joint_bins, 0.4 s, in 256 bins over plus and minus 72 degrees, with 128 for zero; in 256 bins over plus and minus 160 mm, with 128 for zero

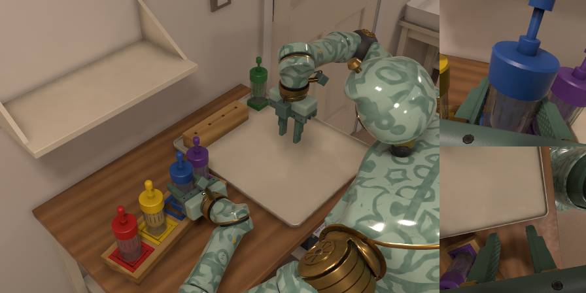R joints 107 35 -72 120 -124 133 137, 393 -121 236, 0 0 -100, -99 12 0, 34. L joints 58 37 -75 119 -2 -78 -77, 582 91 128, 97 -20 -14, -20 -98 1, 54. Torso joints 265. Base. Camera -66 707 1017, 48 -58 -66, -79 -61 -4

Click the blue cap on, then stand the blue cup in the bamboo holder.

128 128 128 128 128 128 128 78 128 126 126 117 121 137 130 102 128 128 128 128
